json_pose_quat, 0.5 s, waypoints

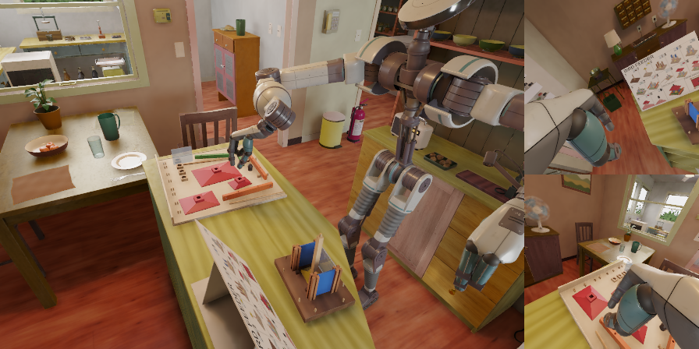R 728 -134 209, 32 11 -94, 41 -91 3, 2, tips 22 42 153, 24 74 155, 9 54 93. L 579 633 347, 0 0 -100, -98 -20 0, 15, tips 21 -33 153, 23 -83 155, 8 -54 93. Base. Camera 1108 766 822, -40 -72 -56, -88 47 2
{"right": {"position": [0.728, -0.134, 0.209], "rotation": [0.022, -0.962, -0.211, -0.171], "gripper": 0.002, "thumb": [0.022, 0.042, 0.153], "index": [0.024, 0.074, 0.155], "middle": [0.009, 0.054, 0.093]}, "left": {"position": [0.579, 0.633, 0.347], "rotation": [0.000, -0.775, 0.632, -0.002], "gripper": 0.015, "thumb": [0.021, -0.033, 0.153], "index": [0.023, -0.083, 0.155], "middle": [0.008, -0.054, 0.093]}, "base": [0.000, 0.000, 0.000]}

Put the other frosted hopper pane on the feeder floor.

{"right": {"position": [0.769, -0.330, 0.179], "rotation": [-0.011, -0.984, -0.040, -0.170]}, "left": {"position": [0.580, 0.633, 0.347], "index": [0.023, -0.082, 0.155]}}
